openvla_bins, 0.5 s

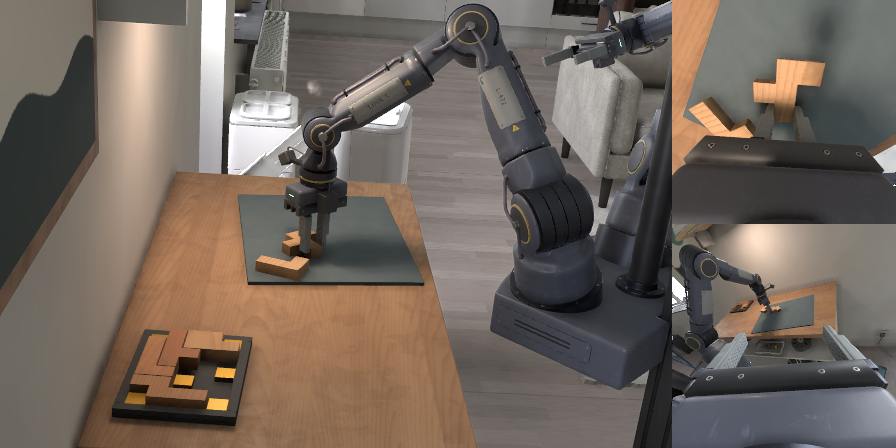R 487 -352 2147, -89 35 -29, -35 -11 93, 110. L -43 37 1873, -7 92 38, 79 -18 59, 26. Base. Camera 1597, 7 -92 -38

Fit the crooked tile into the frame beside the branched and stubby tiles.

128 128 128 128 128 128 255 129 114 121 128 128 128 31 128 128 128
